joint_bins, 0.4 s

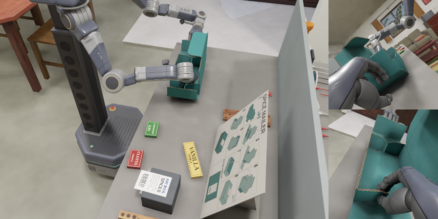R joints 25 44 -42 62 69 -91 -57, 502 -105 44, -25 10 -96, 25 97 3, 0, tips 15 43 123, 27 51 124, 10 58 126, -10 42 55, -21 41 49. L joints 47 46 -54 40 112 -100 -108, 483 215 47, 2 -67 -74, -1 74 -67, 28, tips 15 -26 124, 24 -69 126, 6 -68 125, -10 -40 66, -22 -39 60. Torso joints 587. Base. Camera 698 -1132 942, -19 67 -72, 97 26 -1

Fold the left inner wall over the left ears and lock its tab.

128 128 128 127 128 128 127 0 128 128 128 128 128 128 128 128 128 128 128 128 128 128 128 129 115 130 173 123 147 163 74 128 128 128 128 128 128 128 128 128 128 128 128 128 128 128 128 128 128 128
